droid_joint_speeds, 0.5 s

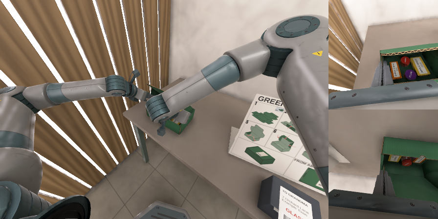R joints 112 -3 -112 119 -110 100 146, 559 12 129, 69 -32 -65, 44 90 2, 2. L joints 83 60 -83 127 50 -58 53, 654 217 130, 69 -32 -65, -41 -91 1, 2. Torso joints 595. Base. Head 13 42. Camera 135 21 527, 72 17 -67, 23 -97 0

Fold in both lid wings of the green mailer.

[0.01, -0.01, -0.03, 0.01, -0.01, -0.02, 0.02, 1.00, 0.13, 0.15, 0.03, 0.19, 0.14, -0.08, 0.01, 0.81, 0.004, 0.000, 0.000, 0.000, 0.00, 0.00]
